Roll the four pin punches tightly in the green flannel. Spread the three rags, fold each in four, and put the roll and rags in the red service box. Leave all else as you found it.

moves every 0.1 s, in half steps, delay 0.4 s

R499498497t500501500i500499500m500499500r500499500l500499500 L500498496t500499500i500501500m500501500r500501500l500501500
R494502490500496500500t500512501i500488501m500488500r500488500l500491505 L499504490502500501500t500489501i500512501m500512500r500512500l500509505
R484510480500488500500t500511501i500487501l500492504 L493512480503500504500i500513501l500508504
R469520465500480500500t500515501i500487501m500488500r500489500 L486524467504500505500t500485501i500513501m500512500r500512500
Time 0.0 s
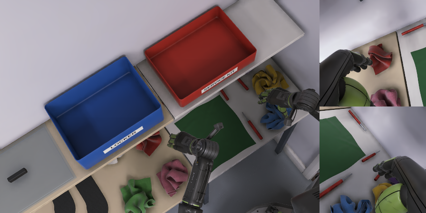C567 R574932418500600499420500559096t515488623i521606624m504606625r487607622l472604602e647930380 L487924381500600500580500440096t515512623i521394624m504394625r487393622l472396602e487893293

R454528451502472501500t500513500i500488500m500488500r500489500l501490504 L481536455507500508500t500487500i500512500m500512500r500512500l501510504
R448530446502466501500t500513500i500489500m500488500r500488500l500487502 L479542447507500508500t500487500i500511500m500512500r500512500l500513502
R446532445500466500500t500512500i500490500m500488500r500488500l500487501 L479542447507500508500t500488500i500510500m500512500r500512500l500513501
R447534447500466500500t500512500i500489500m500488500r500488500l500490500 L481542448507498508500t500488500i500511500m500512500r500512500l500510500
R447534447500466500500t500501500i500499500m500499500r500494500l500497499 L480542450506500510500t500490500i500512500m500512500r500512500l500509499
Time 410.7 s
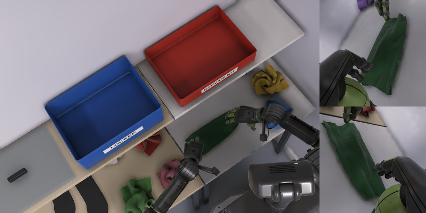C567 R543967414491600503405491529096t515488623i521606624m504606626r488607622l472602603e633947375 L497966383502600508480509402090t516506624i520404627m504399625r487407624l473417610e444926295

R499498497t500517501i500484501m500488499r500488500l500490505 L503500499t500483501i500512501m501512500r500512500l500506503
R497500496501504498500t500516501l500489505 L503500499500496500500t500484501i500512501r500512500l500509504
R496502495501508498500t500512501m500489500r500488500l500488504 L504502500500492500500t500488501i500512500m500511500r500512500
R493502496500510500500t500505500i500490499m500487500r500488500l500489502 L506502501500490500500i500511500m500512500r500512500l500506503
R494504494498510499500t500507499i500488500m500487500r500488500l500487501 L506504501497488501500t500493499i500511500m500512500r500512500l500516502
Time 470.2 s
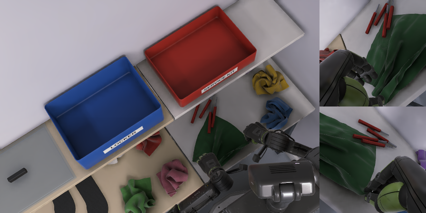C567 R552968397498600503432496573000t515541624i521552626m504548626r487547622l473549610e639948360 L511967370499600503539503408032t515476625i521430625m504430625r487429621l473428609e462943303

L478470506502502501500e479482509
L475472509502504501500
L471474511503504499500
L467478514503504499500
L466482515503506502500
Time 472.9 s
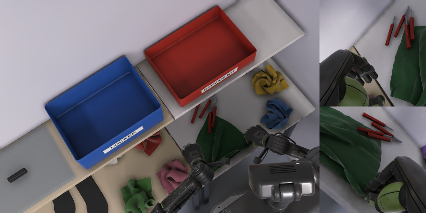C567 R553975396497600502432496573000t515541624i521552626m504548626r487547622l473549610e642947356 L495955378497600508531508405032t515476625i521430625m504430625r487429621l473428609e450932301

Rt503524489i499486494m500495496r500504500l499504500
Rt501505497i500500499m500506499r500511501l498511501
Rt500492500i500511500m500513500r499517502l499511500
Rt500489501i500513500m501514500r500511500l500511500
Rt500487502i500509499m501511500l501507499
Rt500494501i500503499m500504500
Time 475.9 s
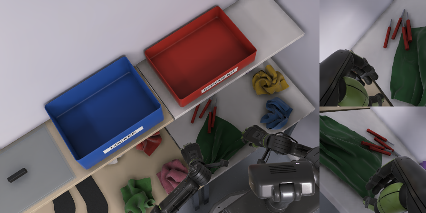C567 R549969394491599507422489562008t515535625i521558625m504558625r487560621l472560609e644945359 L494956379498599510523511403024t515472625i521433625m504434625r487433622l473431609e448931298

R456490473509470509500t500509497i499495498m500497499 L496512511507522499500t500495500i500504500m500506500r500505500l500505500
R456490473509470509500t501512496i499492497m500496499 L499514511507524499500t500495500i500504500m500506500r500505500l500505500
R457494471508470511500t501506498i500497499m500498500 L501516510507524499500t500495500i500504500m500506500r500505500l500505500
R456498468508472511500t501505499i500499499 L504518509505522498500t500495500i500504500r500505500l500505500
R455506466509474509500t501504499 L509522508505522498500t499496499i500505500r500504500
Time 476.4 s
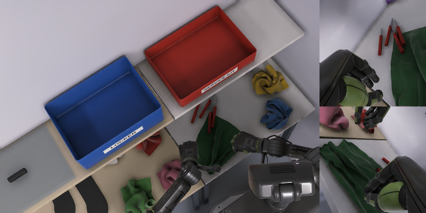C567 R537966386480597511409477535000t515541625i521553626m504551625r487553621l473553609e641946365 L492958383500599516502516401010t515465625i521439625m504442626r487441622l472439609e443926293

R454512463507474508500t501504499i500500499 L509526508504520500500i500505500
R458520465506478506500 L510528506504516500500t500499500
R463522468504484505500 L512528507503514499500t500495499i500502499m500502499
R473522474504488505500t501504499i500501500 L511528504503512499500t501489497i500504498m500503498
R483520481503492504500 L510526503503508499500
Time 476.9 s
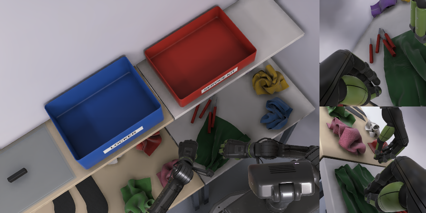C567 R524966378468594512406467508000t514541625i521549625m504550625r487551621l473553609e635947371 L493963386505598521480522404000t515459625i521445625m504449626r487448622l472446609e441923290

R491518491 L509522500500504500500t500496498i500502499m500501499
R497516496 L507520499500502500500t500497499i500502499
R501516498t501506498i500499500m500499500r500496500l500497500 L504516500
R501516498t501512496i500496498m500498499l500496500 L503512499
R501512498t502517494i499493497m500496498 L500508500
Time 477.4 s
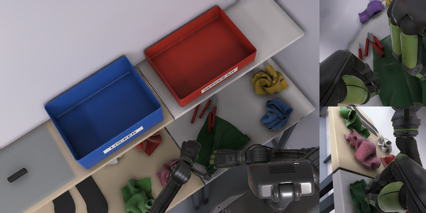C567 R515972370463592511407463492000t514540625i521549625m504550625r487551621l473553609e629950371 L495972388508597523469525408000t515456624i521446625m504450625r487449622l472447609e442924291

R500508500 L500504500
R500504500
L501500498
hold
Lt501494498i499503499m500503499r500504500l500504500
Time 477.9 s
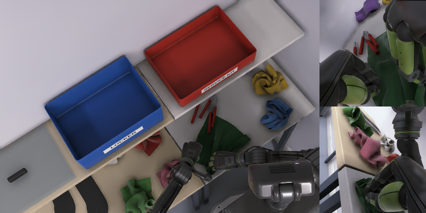C567 R514976370462592511407463492000t514543624i521551626m504549625r487548621l473549609e629950370 L496976388508597523468525408000t515457624i521446625m504450625r487449622l472447609e444926291

Lt501489496i499506498m500504499
Lt502486494i499508497m501505498
hold
L503496499
Lt501488495m500504498
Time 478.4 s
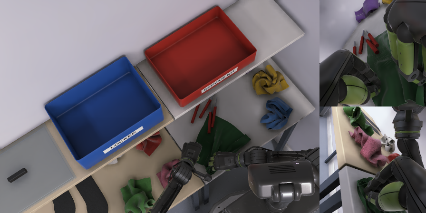C567 R514977370462592511407463492000t514544624i521551626m504549625r487547621l473549609e629950370 L496976388508597523468525408000t515456624i521446625m504450625r487450622l472448609e444927291

R501498498
hold
hold
Lt501493498i500505498m500502499r500496500l500496500
R500500500 L500500500t500499500i500502500m500500499
L502502501t500499499
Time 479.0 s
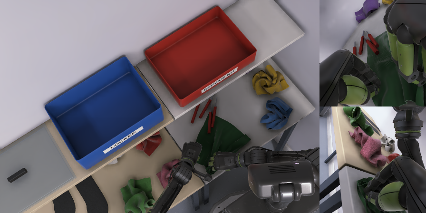C567 R514977370462592511407463492000t514544624i521551626m504549625r487547621l473549609e629950370 L496976388508597523468525408000t515455623i521446625m504451625r487453622l472451609e444927291

R500502500 L502502501t500496498i500503499m500502499r500503500l500503500
R500502500 L503502499t501490496i500507497m500504499
R498502499 L503502499t502487495i499508496m501505498
R498502499 L500504500i499507497m501504498l501501500
R500502500i499490496 L500502500
Rt503513495
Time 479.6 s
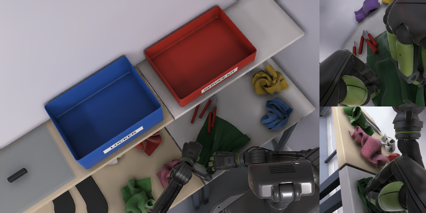C567 R514977370462592511407463492000t514544624i521551626m504549625r487547621l473549609e629950370 L496977388508597523468525408000t515456623i521446626m504450625r487451622l472449609e444927291

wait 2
L502500501
L502502501
R500504500
L500504500
hold
Lm500503499
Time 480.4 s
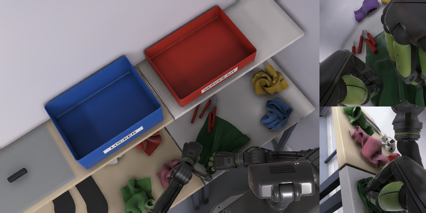C567 R513977370462592511408463492000t514545624i521552626m504549625r487547621l473549609e629951370 L496978389508597523468525408000t515454623i521446625m504452625r487453622l473451609e444927291

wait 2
L499502502500504500500
L494502506498508499500
L489504512498514499500
R500504500 L486502517500520500500
L484502521499522502500
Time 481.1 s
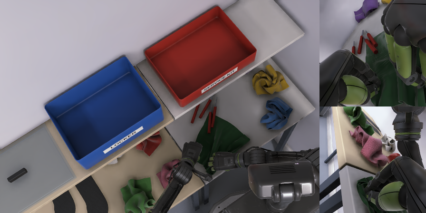C567 R513978370462592511408463492000t514546623i521552626m504548625r487547621l473549609e629951370 L497978389508597524468525409000t515454623i521445625m504452624r487453622l473451609e444927291

L483502522497520501500
L485500523498518499500
L486500524500514500500
L488500525500510500500
L491500525
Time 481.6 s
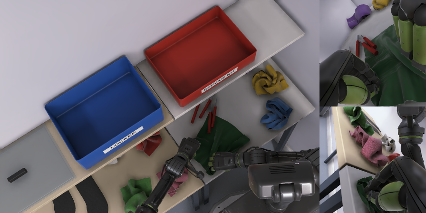C567 R513978370462592511408463492000t514546623i521552626m504549625r487547621l473549609e629951369 L494978392511597522455524414000t515454623i521445625m504453624r487453622l473451609e440919298

L491500525500504500500
L491500525
L493500526
R500504500 L493498526
L495498525
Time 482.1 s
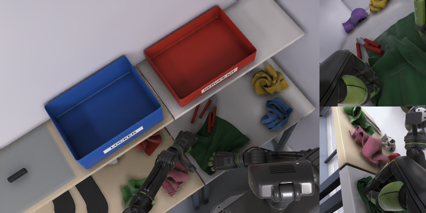C567 R513978370462592511408463492000t514546623i521552626m504549625r487547621l473549609e629951369 L490978400514597520446524420000t515454623i521445625m504453624r487453622l473451609e438912307

L495498525500498500500
R503502499 L495498525
L494498527500498500500
L496498523500496500500
R501504498 L498498515
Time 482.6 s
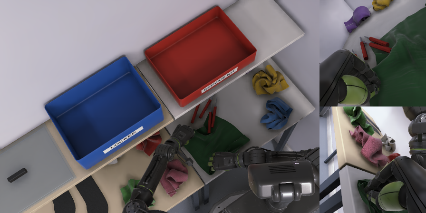C567 R513978370462592511408463492000t514547623i521553626m504549625r487547621l473549609e628951369 L488978407514597520445524420000t515454623i521445625m504453624r487453622l473451609e440912313

L498498508
hold
L502500501
hold
L501498498
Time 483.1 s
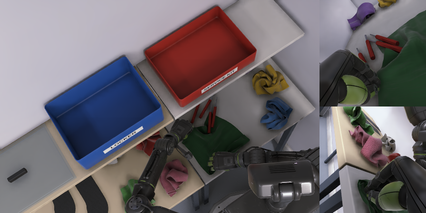C567 R513978370462592511408463492000t514547623i521553626m504549625r487547621l473549609e628951369 L487978413513597520447524419000t515454623i521445625m504453625r487453622l473451609e442913317

hold
R503496499t502507497i499492497m500500499r500502501l499502500 L499490497500498500500t501492497i499506498m500500499r500498500l499498500
R504482500497500496500t502493501i500504500m500509501r499513502l497511501 L499474497500492500500t500503500i500499499m500492500r500491501l499494500
R508464507496504495500t501477502i500516500m500520501r499522501l498522501 L498460492499484502500t500516501i500490500m499481503r499480502l499484501
R515452515493508492500t501473502i500520500m500522502r500522501l500522500 L496452479496476503500t500520502i500488500m500486501r500485500l500482500
R521452523492512489500i500517499m501514499r501513499 L496456466495472502500m500488500l501487500
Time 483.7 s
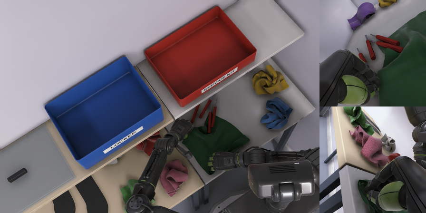C567 R513978370462592511408463492000t514547623i521553626m504549625r487547621l473549609e628951369 L487978413513597520447524419000t515454623i521445625m504453625r487453622l473451609e443913318

R525456533492514489500t500489499i500510499m501509499r501509499l501509499 L497462460495470502500r501495499l501493499
R529462542492514486500i500504499l501506499 L498470455495468502500t500503500
R532468550492516486500 L495474451492466502500
R532472553492518486500t500499500l501502500 L496476450492466502500
R532474553492518486500 L498476451493468501500e495502472
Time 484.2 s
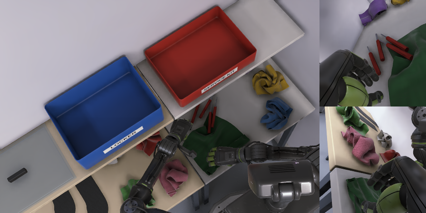C567 R515970372467594509405467497028t515525625i521569626m503569626r486569623l471570610e627950373 L486969410509598519458522412018t515469624i521436625m504437626r487437622l472435610e438908313

R531478554493520484500 L502480448493468501500e495500476
R528482557493520487500 L508482445492470502500
R527486559495520488500 L516486443490472501500
R525490562495520488500 L526490441489472499500
R522494563497520489500 L534496439489472499500
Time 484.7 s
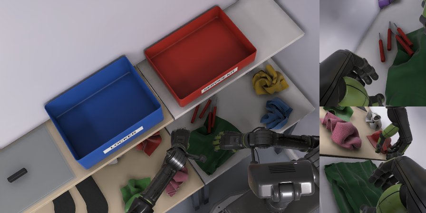C567 R524962385481598505403480514041t515518624i521575625m504575625r487575622l472578609e627946381 L484962397503599515487515402026t515474625i521433626m504433625r488433622l472430609e437911302

R522494563497520489500 L541498438489474499500
R522494556498518492500 L538498444489478499500
R518496542498514495500 L530500455491484500500
R511496525498510495500 L520500472496490500500
R504498509 L510500487
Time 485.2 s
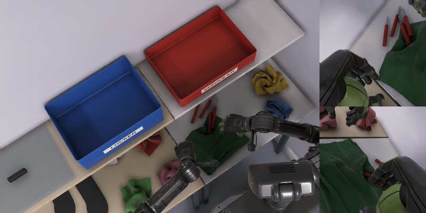C567 R532958404494600501407494535042t515518624i521575625m504575625r487576622l472578609e627942389 L489958380500600506518506402026t515474625i521433626m504433625r488433622l472430609e438915299

hold
hold
hold
hold
hold
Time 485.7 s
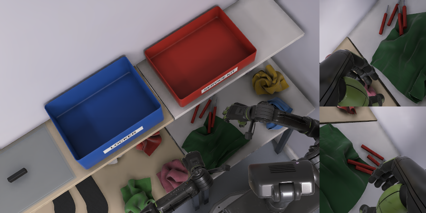C567 R536958414500600499411501546042t515518624i521575625m504575625r487576622l472578609e626940392 L496959370500600501531501405026t515474625i521433626m504433625r488433622l472430609e441920301

R502496497
hold
R501498498
hold
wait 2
Lt515494500i501487501m500495502r500499500
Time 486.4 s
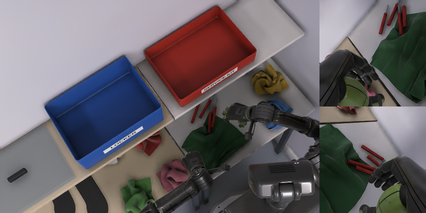C567 R536958413500600500411501546042t515518624i521575625m504575625r487576622l472578609e626940392 L496959370500600501531500405026t515474625i521433626m504433625r488433622l472430609e441920301

Lt538477492i502463497m500481504r499488502l499495500
Lt549457477i505438483m500449500r497458499l495482498
Lt536443462i505441474m500425479r496442490l490463490
Lt504441455i504462475m501437474r496438474l490457480
Lt487460469i501484485l493466479
Lt489483486i500498498m501494495r499488491l498488491
Lt499500500i497509509m500509507r500501500l500497497
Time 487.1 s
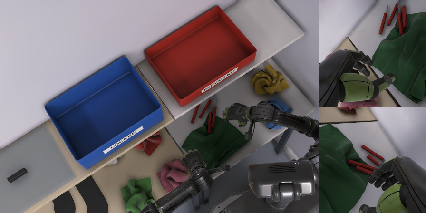C567 R536958413500600500411501546042t515518624i521575625m504575625r487576622l472578609e626940392 L496959370500600500531500405036t552454618i523397623m504411630r487418624l471424609e441920301

Lt499514509i491541526m499550521r501527517l501509507
Lt490527513i491573526m500591500r504569513l505540515
Lt477540509i495578514m501590467r506593479l513572496
Lt467545496i499553501m502556450r506572452l515568469
Li500525496r503532454l506540459
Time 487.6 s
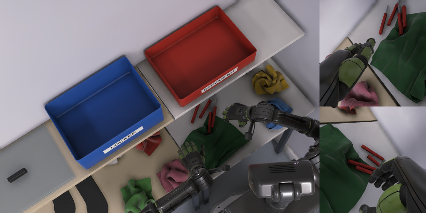C567 R536958413500600500411501546042t515518624i521575625m504575625r487576622l472578609e626940392 L496959370500600501531501405024t559399576i525365606m505357611r483362604l461382590e441920301

Li500508498
Lt494506499i500504499m501500496r500501493
R499498497t500506500i500495500m500495500r500495500l500494500 Lt498503499i500504499r500500495l501500495
R495502493t500502500i500500501m499500500 L503500499502506497500i500502500e492492493
R489504487t500507499i500497500m500499500r500495500 L503504502505514496500t499501499e489488482
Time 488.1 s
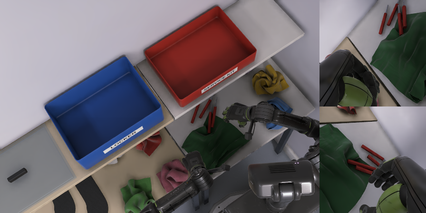C567 R536958413500600500411501546042t515518624i521575625m504575625r487576622l472578609e626940392 L496959370500600501531500405000t525452582i517449625m506456577r490460572l476462567e441920301

R483508481t500504500i500495500m500495500r500494500l500495500 L505508503508520493500
R479512477501502498500m500495500r500494500l500495500 L507512504512526491500
R478514474t500502501i500495500m500495500 L507512504515528490500
R477514476498502499500t500503500i500496500m500496500 L506510506515528490500
R475514475498502499500t500501500i500499500m500499500 L508512507513528489500
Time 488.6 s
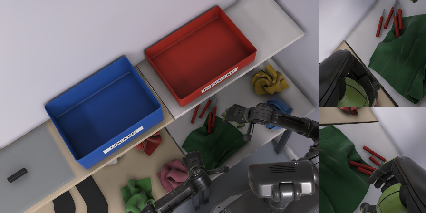C567 R534959412500600500411500545035t515523624i521573626m504573625r487570622l472572609e625941392 L496959370502600503524502403000t521456580i517453624m507456575r490460566l478462560e440918300

R477514476t500506498i500496499m500498499 L508512507513530489500
R479514477500502500500t500502500i500499500m500499500 L508512507513530489500
R479516477t500504499i500497499 L509512505513528489500
R480518478499502497500t500507499i500496499m500498500 L509512505511530488500
R481520480t500498500i500501500m500501500 L508512507510530487500
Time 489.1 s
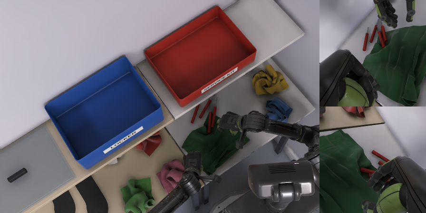C567 R528963405502600499412502547024t515527624i521566625m504566625r487565622l472568609e618945389 L499963373514598513498513401000t521456580i517454624m507456575r490460566l478462560e437915289

R484520484t500502500i500499500m500499500 L508514507508530486500e485462523
R487520486t499496501i500503501 L507516504505530487500
R491516491498500499500m500499500 L507512504504526489500
R494512494 L510508506505522491500
R497512496 L509508505504520493500
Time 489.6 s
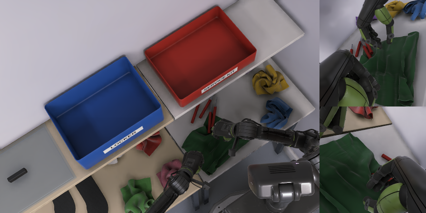C567 R522968400503600499412504548015t516533623i521562624m504565625r487565622l472568609e612948386 L501967374527595517475524406000t521456580i517454624m507456575r490460566l478462560e435910286

R498512495 L504512505504520493500
R498514495 L500516504505522491500
R499514497 L501516503502522492500e526460581
R499512497500500500500 L503516499501520494500e520488550
R499510497 L505516496500514496500e515506531
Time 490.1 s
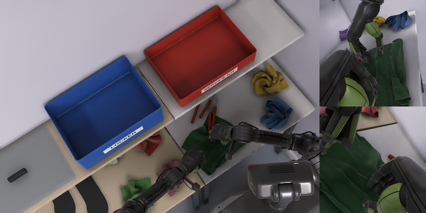C567 R519973398504600498412505548020t515530624i521565625m504564625r487565622l472568609e610950384 L503971376541590513456532416000t521456580i517454624m507456575r490460566l478462560e431894302

R501508498 L506518494499508497500e507512513
R501506498 L505514496e502518501
R500504500 L503508499
L501506498
R503500499
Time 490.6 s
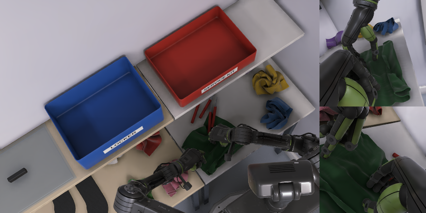C567 R519977397504600498412505548020t515530624i521565625m504564625r487565622l472568609e611950382 L503975376548587507444537426000t521456580i517454624m507456575r490460566l478462560e436884321

R503498499
hold
hold
hold
hold
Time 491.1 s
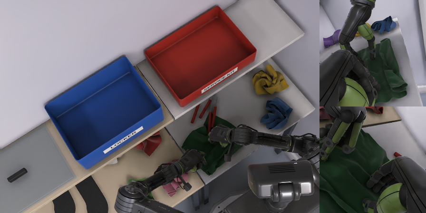C567 R519978397504600498412505548020t515530624i521565625m504564625r487565622l472568609e611951382 L503978376548587507444537426000t521456580i517454624m507456575r490460566l478462560e437887321

R501502498
hold
R501504498
hold
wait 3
L504498497
